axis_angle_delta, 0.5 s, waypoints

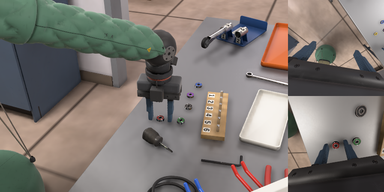R 770 -516 863, 0 0 -100, 92 -39 0, 43. L 796 -91 1125, 0 0 -100, 0 -100 0, 110. Camera 619 -1297 1473, 11 82 -56, 98 -17 -5

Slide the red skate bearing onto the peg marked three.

right position: 0.1 -0.1 0.7; rotation: 0.72 0.68 0.12 0.1; gripper: 0.0
left position: 0.0 0.0 0.0; rotation: -0.74 -0.67 -0.10 0.1
